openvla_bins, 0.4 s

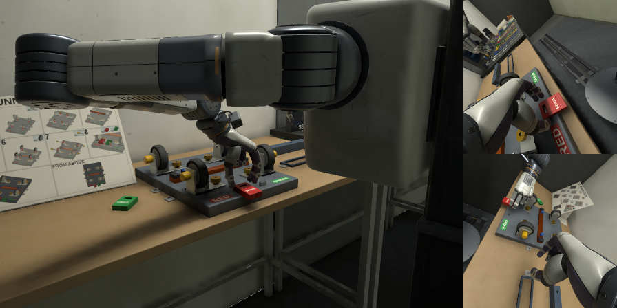R 203 -112 1091, 1 97 26, -94 10 -33, 15, tips 15 26 124, 15 68 125, 6 44 75, -10 40 66, -21 39 59. L 27 64 871, 2 97 26, -79 17 -59, 48, tips 15 -16 124, 24 -78 126, 6 -78 125, -10 -40 66, -21 -39 60. Base. Camera 1164, -2 -97 -25

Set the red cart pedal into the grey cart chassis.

128 128 128 128 128 128 40 128 128 128 128 128 128 128 128 128 128 128 128 128 128 128 128 128 128 128 128 128 44 128 115 128 128 141 128 128 143 128 128 128 128 128 128 128 128 128 128
